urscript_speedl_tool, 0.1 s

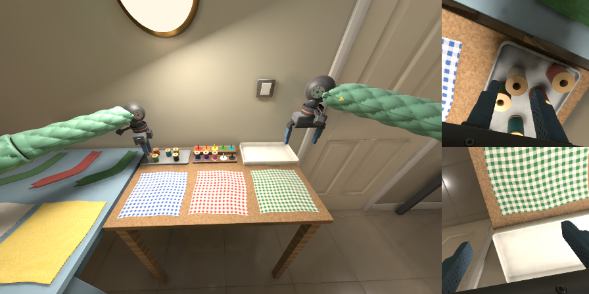R 335 340 520, 0 100 0, -100 0 -4, 110. L -381 462 614, 0 100 0, -20 0 98, 40. Base. Camera 535, 0 58 81, 100 0 0

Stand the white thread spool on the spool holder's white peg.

speedl(in_tool([0.000, 0.000, 0.000, 0.00, 0.00, 0.00]), a=5) # right
rq_move(0) # right
speedl(in_tool([-0.001, -0.002, 0.020, 0.00, 0.00, -0.03]), a=5) # left
rq_move(167) # left
set_base([0.000, 0.000, 0.00])
